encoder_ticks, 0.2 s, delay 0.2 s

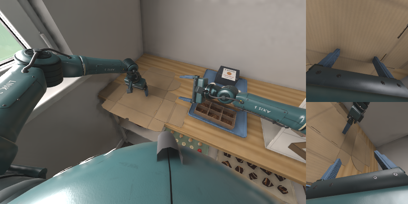R joints 61 52 -82 100 -96 13 -83, 550 -98 954, 55 73 -41, 53 7 85, 100. L joints 86 24 -112 68 -91 55 -152, 594 147 857, 21 -7 -98, 32 95 0, 100. Torso joints 430. Base. Head 6 50. Camera 104 8 1354, 64 7 -77, 10 -99 0
2738,2637,1114,3190,952,2193,1103,100,3026,2321,770,2824,1016,2676,323,100,430,0,0,2048,2115,2618

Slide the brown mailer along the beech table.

2739,2636,1114,3189,953,2195,1102,100,3040,2387,744,2950,965,2657,398,100,430,0,0,2048,2116,2618
